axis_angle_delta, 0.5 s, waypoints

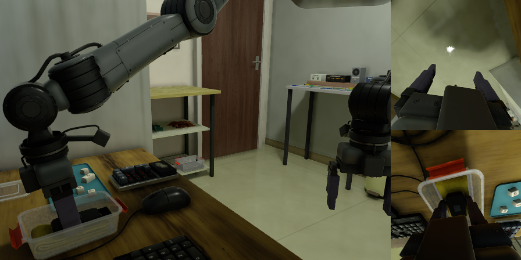R 522 -531 34, -11 11 -99, -68 -73 0, 50. L 321 -11 19, 0 0 -100, 0 -100 0, 94. Base. Camera 910 -206 308, -94 -23 -24, -23 97 -1

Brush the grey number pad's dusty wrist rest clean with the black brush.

right position: 0.0 0.0 -0.2; rotation: -0.13 -0.95 0.29 0.1; gripper: 3.2
left position: 0.0 0.0 0.0
base: 0.0 0.0 0.0
